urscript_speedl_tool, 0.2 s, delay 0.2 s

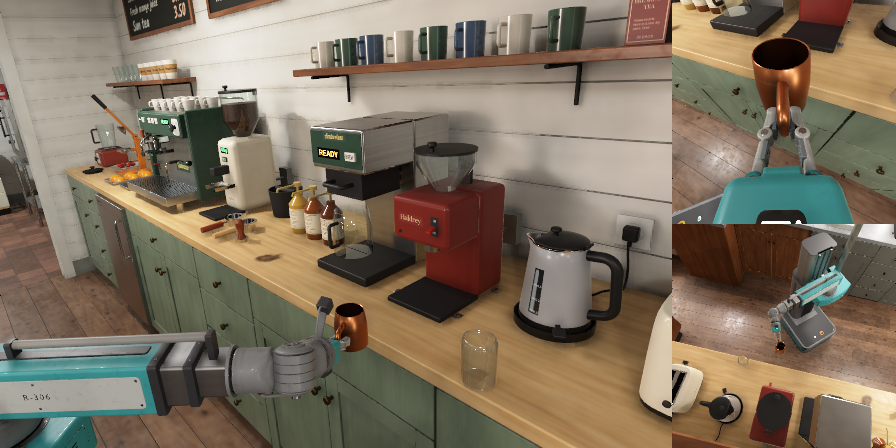R -29 531 796, 37 34 87, 92 0 -39, 10. Camera 627, -2 33 94, 100 7 0

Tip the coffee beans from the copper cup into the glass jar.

speedl(in_tool([-0.024, 0.157, -0.064, -0.86, 0.00, 0.32]), a=5)
rq_move(255)
